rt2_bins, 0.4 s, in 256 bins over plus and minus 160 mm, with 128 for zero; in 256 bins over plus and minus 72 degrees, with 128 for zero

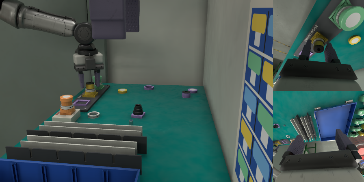R 385 -229 281, 0 0 -100, 0 -100 0, 94. L 156 301 54, 0 -1 -100, 88 47 0, 42. Base. Camera 467 -595 302, -15 95 -29, 99 16 -1

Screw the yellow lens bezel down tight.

0 128 128 128 128 128 128 0 128 129 127 128 128 131 185 128 128 128
